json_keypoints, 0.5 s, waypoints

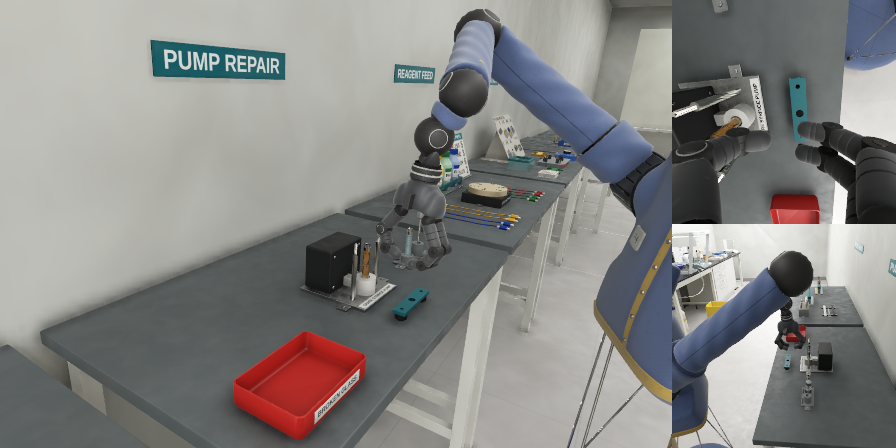R 631 66 923, 12 5 -99, -85 52 -7, 28, tips 0 -26 158, 15 25 160, -15 25 160. Camera 622 958 1289, 17 -94 -31, -98 -19 4
{"arm": {"points": [616.5, 59.7, 1041.6, 651.4, 53.1, 924.4, 610.3, 78.5, 920.8], "thumb": [0.0, -26.2, 158.1], "index": [15.2, 24.6, 159.9], "middle": [-15.2, 24.7, 160.0]}}

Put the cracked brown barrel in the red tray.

{"arm": {"points": [634.0, 24.8, 1067.7, 699.3, 27.0, 965.3, 679.8, 59.8, 960.7], "thumb": [0.0, -19.3, 155.6], "index": [15.2, 18.8, 158.1], "middle": [-15.2, 17.9, 158.2]}}
